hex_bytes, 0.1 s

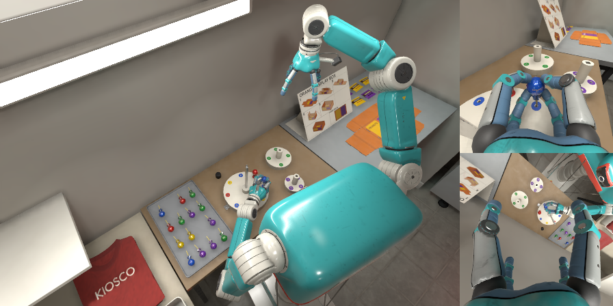R 225 546 716, 0 100 0, -89 0 -45, 126, tips 0 -73 123, 72 0 123, 0 72 123, -72 0 123. L 133 1059 660, 43 20 88, 69 -70 -18, 24, tips 0 18 123, 19 0 123, 0 -19 123, -18 0 123. Base. Camera 1163, -3 79 62, 100 3 0

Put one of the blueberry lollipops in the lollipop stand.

8008008008008008000008008008008008008008008008008008008007EA7F280C800800800ED8800800800800800800800800800800800800800800800
